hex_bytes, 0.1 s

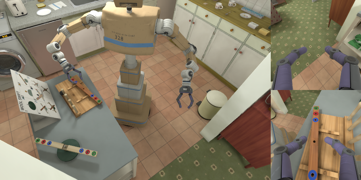R -452 971 830, 59 64 -49, -64 0 -77, 41, tips 0 -29 146, 0 28 147. L 369 972 591, -7 61 -79, -100 0 8, 42, tips 0 30 146, 0 -29 146. Base. Camera 1100, 1 80 60, 100 -1 0

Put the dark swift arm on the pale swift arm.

8097FF808800800800ABE8008008008008008007FE7F580A800800800AAD8008008008008008007FC7F480B
